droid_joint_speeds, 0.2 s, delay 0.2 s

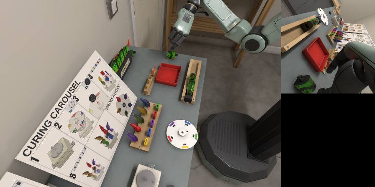R joints 23 21 98 51 -109 -102, 610 -50 104, 42 10 -90, -7 100 8, 26, tips 19 25 149, 19 88 150, 8 52 90, -13 49 79. Torso joints 728. Base. Camera 507 693 669, 24 -55 -80, -94 -32 -6

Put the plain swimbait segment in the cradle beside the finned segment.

[0.00, -0.08, -0.21, -0.06, 0.20, -0.22, 0.78, 0.000, 0.000, 0.000, 0.000, 0.000, 0.000, 0.000, 0.000, 0.000, 0.000, 0.000, 0.000, 0.000, 0.000, 0.000, 0.00]
